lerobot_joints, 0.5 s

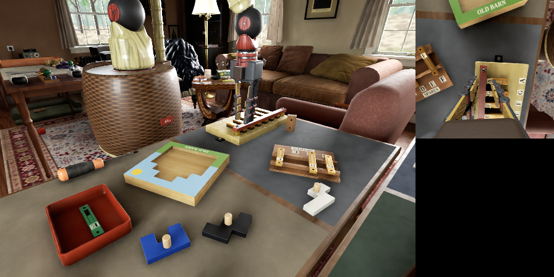R joints -12 11 43 101 0 25 106, 485 97 87, 0 0 -100, -100 7 0, 31. Torso joints 252. Camera 850 -544 348, -57 70 -43, 78 63 -1
{"j1.pos": -11.9, "j2.pos": 11.2, "j3.pos": 43.2, "j4.pos": 100.8, "j5.pos": -0.2, "j6.pos": 24.8, "j7.pos": 106.3, "grip.pos": 24, "t1.pos": 251.8}

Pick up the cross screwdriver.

{"j1.pos": -1.3, "j2.pos": 4.7, "j3.pos": 45.2, "j4.pos": 108.7, "j5.pos": -0.8, "j6.pos": 20.8, "j7.pos": 61.3, "grip.pos": 47, "t1.pos": 251.8}
